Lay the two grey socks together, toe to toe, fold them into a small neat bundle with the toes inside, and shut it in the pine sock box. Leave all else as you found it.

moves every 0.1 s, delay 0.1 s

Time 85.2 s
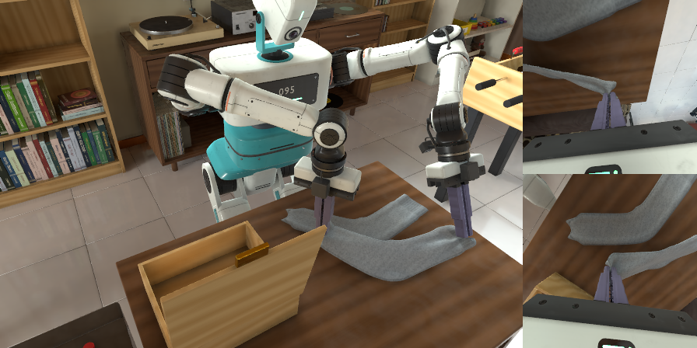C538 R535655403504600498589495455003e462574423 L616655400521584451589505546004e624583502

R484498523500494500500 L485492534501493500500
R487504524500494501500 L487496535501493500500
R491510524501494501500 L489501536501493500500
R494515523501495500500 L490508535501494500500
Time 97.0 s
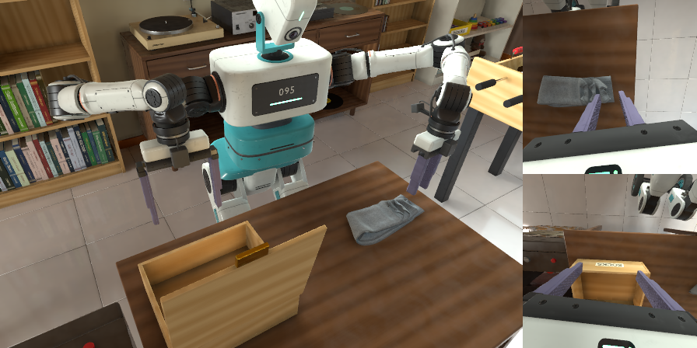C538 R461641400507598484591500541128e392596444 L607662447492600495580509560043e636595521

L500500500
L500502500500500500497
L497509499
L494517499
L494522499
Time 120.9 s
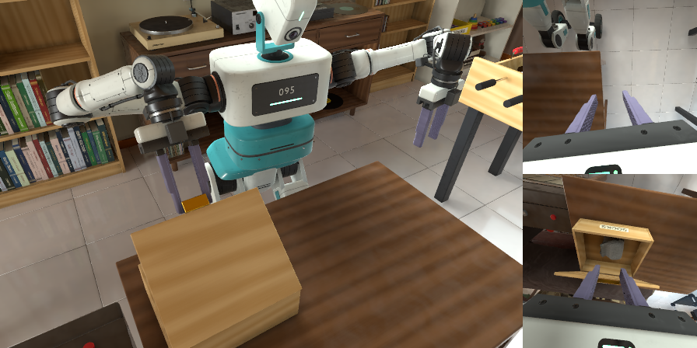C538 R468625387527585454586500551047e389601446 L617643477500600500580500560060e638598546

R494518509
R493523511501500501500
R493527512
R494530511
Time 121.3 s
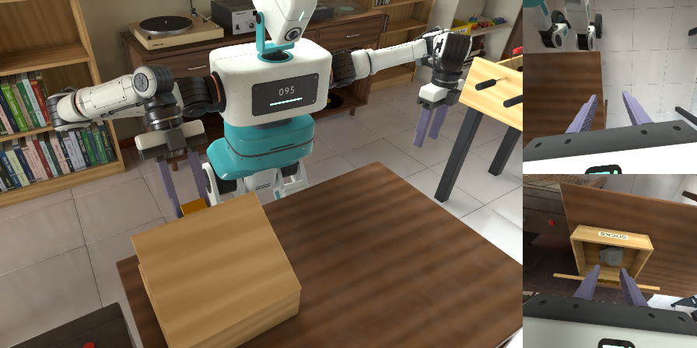C538 R466632390526585454586501551047e386606449 L617643477500600500580500560060e638598546

R495531510501500500500
R496531508
R497531506501500501500
R497531505502500501500
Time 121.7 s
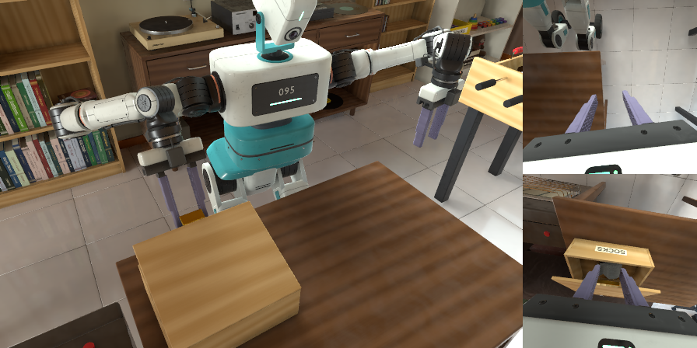C538 R464647395526586455586500550047e382617455 L617643477500600500580500560060e638598546

R498528503
R499525501
R500519500
R500513500
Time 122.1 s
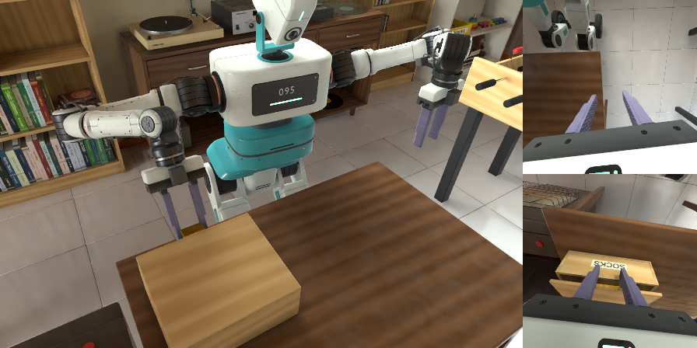C538 R463659396525586456586500550047e381620459 L617643477500600500580500560060e638598546

R500506500
R500502500
hold
hold
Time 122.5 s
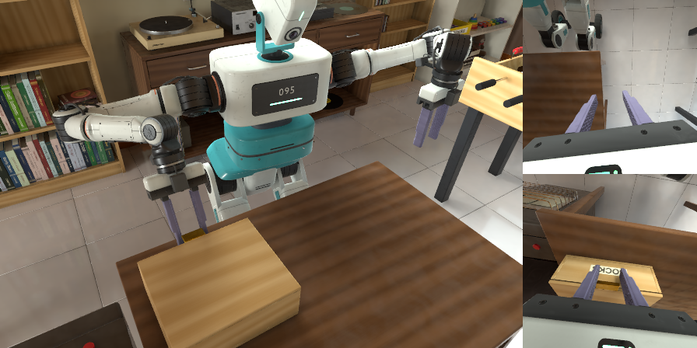C538 R463662396525586456586500550047e381620459 L617643477500600500580500560060e638598546

R497498506502500501500e501505500
R493494513503500502513
R490485517504499502500
R489476519505499503538
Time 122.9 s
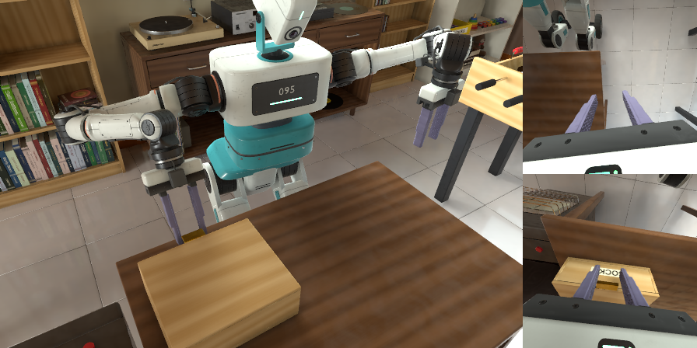C538 R460658401524588460586500551047e380623460 L617643477500600500580500560060e638598546

R491466516506500504500
R494459511507500504540
R496459509507500504521
R496463508507500503500
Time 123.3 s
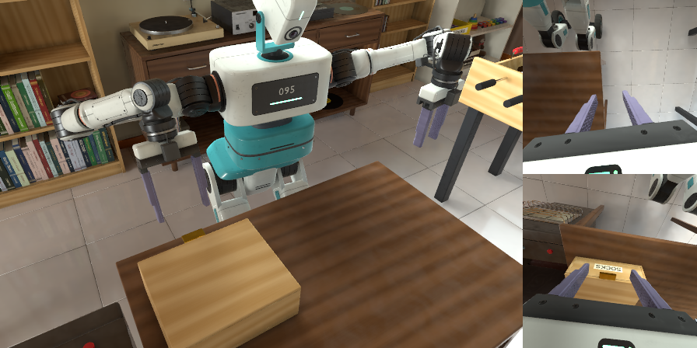C538 R457642407519593468586500551100e383614454 L617643477500600500580500560060e638598546

R497471506505500503500
R498479504504500502500
R499489501
hold
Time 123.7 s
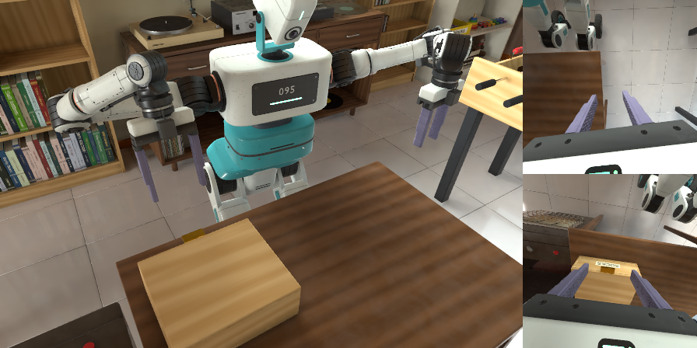C538 R456632408516595474586499551100e385607450 L617643477500600500580500560060e638598546

R500500500
hold
hold
hold
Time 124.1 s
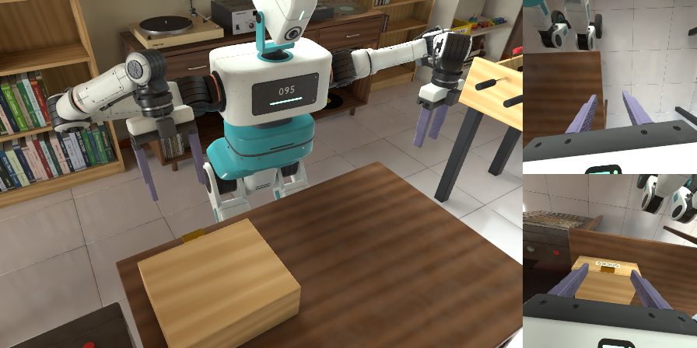C538 R456632408516595474586500551100e385607450 L617643477500600500580500560060e638598546

hold
hold
hold
hold
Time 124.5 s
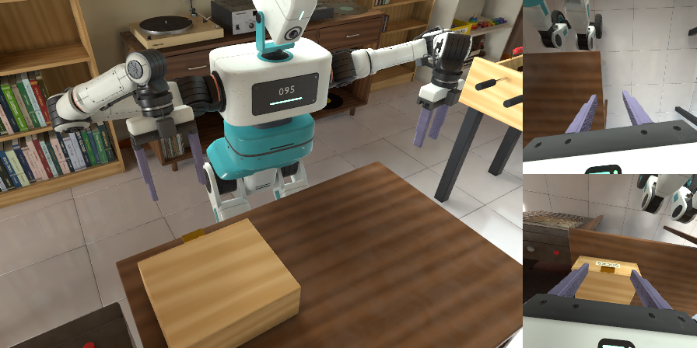C538 R456632408516595474586500551100e385607450 L617643477500600500580500560060e638598546

done
